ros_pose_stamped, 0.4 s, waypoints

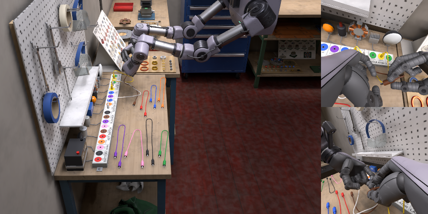R 673 -13 138, -19 80 -57, 89 39 25, 3, tips 15 38 124, 21 55 125, 5 57 125, -12 43 56, -28 40 51. L 671 30 124, -29 -72 -63, -86 -9 50, 11, tips 16 -28 108, 22 -64 109, 5 -43 74, -11 -40 66, -27 -38 59. Base. Camera 753 1719 1000, -12 -82 -56, -99 14 0
right_pose: {position: {x: 0.6726, y: -0.0126, z: 0.1380}, orientation: {x: -0.436, y: -0.772, z: -0.337, w: 0.316}}
right_gripper: {position: 0.0033}
right_thumb: {thumb_x: 0.0154, thumb_y: 0.0378, thumb_z: 0.1241}
right_index: {index_x: 0.0212, index_y: 0.0555, index_z: 0.1254}
right_middle: {middle_x: 0.0050, middle_y: 0.0566, middle_z: 0.1249}
right_ring: {ring_x: -0.0118, ring_y: 0.0427, ring_z: 0.0557}
right_little: {little_x: -0.0278, little_y: 0.0402, little_z: 0.0508}
left_pose: {position: {x: 0.6709, y: 0.0296, z: 0.1242}, orientation: {x: 0.730, y: -0.529, z: 0.106, w: 0.420}}
left_gripper: {position: 0.0108}
left_thumb: {thumb_x: 0.0156, thumb_y: -0.0280, thumb_z: 0.1084}
left_index: {index_x: 0.0225, index_y: -0.0642, index_z: 0.1094}
left_middle: {middle_x: 0.0050, middle_y: -0.0434, middle_z: 0.0740}
left_ring: {ring_x: -0.0113, ring_y: -0.0398, ring_z: 0.0662}
left_little: {little_x: -0.0271, little_y: -0.0378, little_z: 0.0594}
base: {forward: 0.0000, left: 0.0000, turn_left: 0.000}

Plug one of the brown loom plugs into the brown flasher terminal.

right_pose: {position: {x: 0.6743, y: -0.0047, z: 0.2628}, orientation: {x: -0.436, y: -0.772, z: -0.337, w: 0.316}}
right_gripper: {position: 0.0000}
right_thumb: {thumb_x: 0.0164, thumb_y: 0.0518, thumb_z: 0.1191}
right_index: {index_x: 0.0202, index_y: 0.0464, index_z: 0.1225}
right_middle: {middle_x: 0.0050, middle_y: 0.0504, middle_z: 0.1219}
right_ring: {ring_x: -0.0116, ring_y: 0.0421, ring_z: 0.0562}
right_little: {little_x: -0.0275, little_y: 0.0403, little_z: 0.0507}
left_pose: {position: {x: 0.5537, y: 0.1364, z: 0.1550}, orientation: {x: 0.731, y: -0.524, z: 0.108, w: 0.423}}
left_gripper: {position: 0.0099}
left_thumb: {thumb_x: 0.0156, thumb_y: -0.0289, thumb_z: 0.1083}
left_index: {index_x: 0.0230, index_y: -0.0642, index_z: 0.1093}
left_middle: {middle_x: 0.0050, middle_y: -0.0435, middle_z: 0.0741}
left_ring: {ring_x: -0.0116, ring_y: -0.0405, ring_z: 0.0655}
left_little: {little_x: -0.0274, little_y: -0.0378, little_z: 0.0586}
